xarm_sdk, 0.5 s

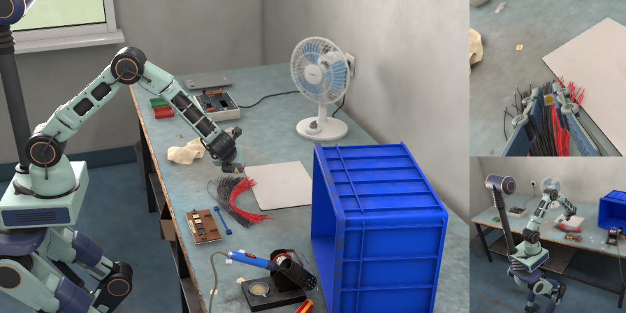R 603 161 837, 18 70 -69, 97 -25 1, 17. Base. Camera 529 -1643 1831, 3 88 -47, 100 -5 -3
arm.set_servo_cartesian([603.1, 161.4, 836.9, 179.5, -46.7, 76.1])
arm.set_gripper_position(107)
base.move(0.0, 0.0, 0.0)

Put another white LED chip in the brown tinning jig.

arm.set_servo_cartesian([549.2, 47.1, 840.1, 179.6, -46.1, 87.5])
arm.set_gripper_position(92)
base.move(0.1, 0.0, 0.0)
